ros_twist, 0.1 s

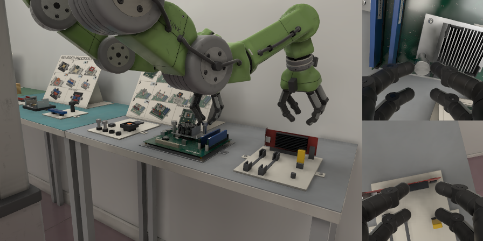R 569 -337 1020, 42 -7 -90, -17 -99 0, 30, tips 18 -23 147, 18 23 147, -18 23 147, -18 -23 147. L 581 -27 959, 7 1 -100, -19 98 0, 18, tips 19 16 147, 18 -18 147, -18 -18 146, -18 18 146. Base. Camera -232 -488 1192, 79 56 -25, 58 -82 1

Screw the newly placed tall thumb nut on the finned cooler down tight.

right_twist: {linear: {x: 0.000, y: 0.000, z: 0.000}, angular: {x: 0.00, y: 0.00, z: 0.00}}
right_gripper: {position: 0.030}
right_thumb: {thumb_x: 0.000, thumb_y: 0.000, thumb_z: 0.000}
right_index: {index_x: 0.000, index_y: 0.000, index_z: 0.000}
right_middle: {middle_x: 0.000, middle_y: 0.000, middle_z: 0.000}
right_ring: {ring_x: 0.000, ring_y: 0.000, ring_z: 0.000}
left_twist: {linear: {x: -0.015, y: 0.028, z: -0.005}, angular: {x: 0.00, y: -0.01, z: 1.83}}
left_gripper: {position: 0.002}
left_thumb: {thumb_x: 0.000, thumb_y: -0.017, thumb_z: -0.010}
left_index: {index_x: 0.000, index_y: 0.029, index_z: -0.018}
left_middle: {middle_x: 0.000, middle_y: 0.015, middle_z: -0.010}
left_ring: {ring_x: 0.000, ring_y: -0.024, ring_z: -0.010}
cmd_vel: {linear: {x: 0.000, y: 0.000}, angular: {z: 0.00}}
